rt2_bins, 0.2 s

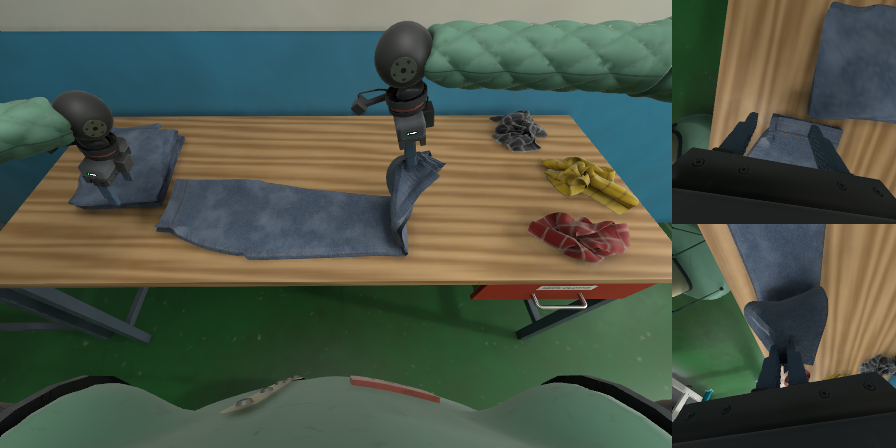R 595 -155 1089, 0 -26 -97, 100 0 0, 10. L 614 534 972, 0 26 -97, 100 0 0, 70. Base. Head 0 54. Camera 135 2 1497, 58 0 -82, 0 -100 0

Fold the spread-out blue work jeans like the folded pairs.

0 128 161 125 114 128 128 242 128 128 128 128 128 128 92 128 128 128 128 128
